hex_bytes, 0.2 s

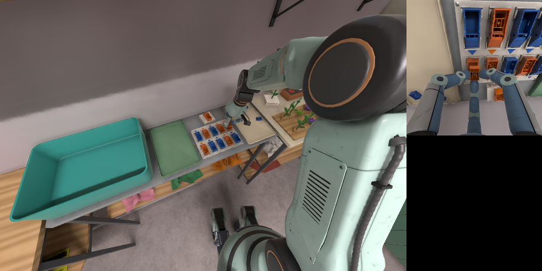R 134 537 448, -13 99 9, -98 -14 12, 16, tips 0 -17 146, 16 9 147, -10 6 146. Camera 592, 0 83 56, 100 0 0

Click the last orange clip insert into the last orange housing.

80E7DB84A7C380D7CBFDC800800800800800800800800800
